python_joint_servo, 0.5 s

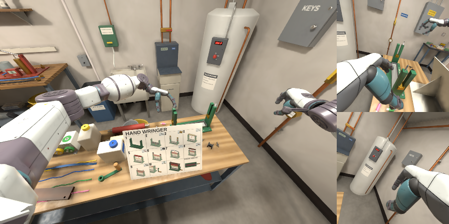R joints 19 64 0 126 24 -66 51, 654 -466 355, 45 -12 -88, 85 -23 47, 23, tips 22 28 153, 22 89 155, 9 54 92. L joints 85 38 -85 65 135 -69 -27, 730 124 200, -60 -39 -70, -58 81 5, 105, tips 21 2 154, 34 -123 155, 9 -123 155. Torso joints 544. Base. Camera 142 13 728, 71 12 -69, 16 -99 0
right.servo_j([0.333, 1.118, 0.000, 2.197, 0.419, -1.148, 0.889])
right.gripper.move(0.023)
right.move_thumb(0.022, 0.028, 0.153)
right.move_index(0.022, 0.089, 0.155)
right.move_middle(0.009, 0.054, 0.092)
left.servo_j([1.479, 0.664, -1.483, 1.131, 2.361, -1.201, -0.469])
left.gripper.move(0.105)
left.move_thumb(0.021, 0.002, 0.154)
left.move_index(0.034, -0.123, 0.155)
left.move_middle(0.009, -0.123, 0.155)
torso.move(0.544)
base.move(0.000, 0.000, 0.000)

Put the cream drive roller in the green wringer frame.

right.servo_j([0.334, 1.117, -0.004, 2.197, 0.416, -1.150, 0.889])
right.gripper.move(0.024)
right.move_index(0.023, 0.088, 0.155)
right.move_middle(0.009, 0.055, 0.092)
left.servo_j([1.468, 0.972, -1.568, 1.528, 2.201, -0.797, -0.178])
left.gripper.move(0.067)
left.move_thumb(0.021, -0.017, 0.154)
left.move_index(0.034, -0.102, 0.155)
left.move_middle(0.009, -0.102, 0.155)
